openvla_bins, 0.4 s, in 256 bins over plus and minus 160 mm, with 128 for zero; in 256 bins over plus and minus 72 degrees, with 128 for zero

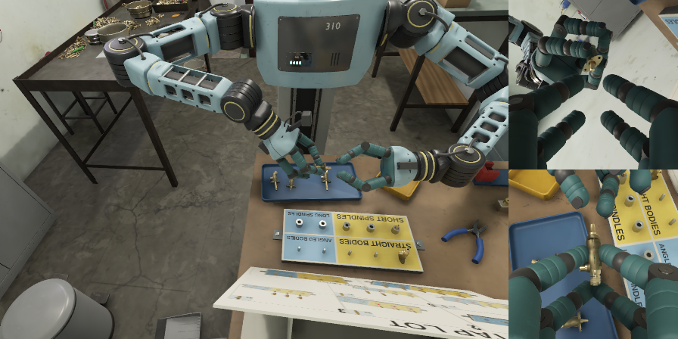R 130 0 620, 71 62 34, -28 68 -67, 5, tips 18 -10 130, 19 11 131, -19 5 130, -19 -5 130. L 189 -4 573, -99 2 13, 1 100 -3, 15, tips 19 16 131, 19 -15 131, -19 -15 131, -19 15 131. Base. Camera 567, -6 -67 -74

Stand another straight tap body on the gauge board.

128 128 128 128 128 128 0 128 128 128 128 128 128 128 128 128 128 128 128 117 128 133 128 127 129 34 128 128 128 128 128 128 128 128 128 128 128 128 128 128 128
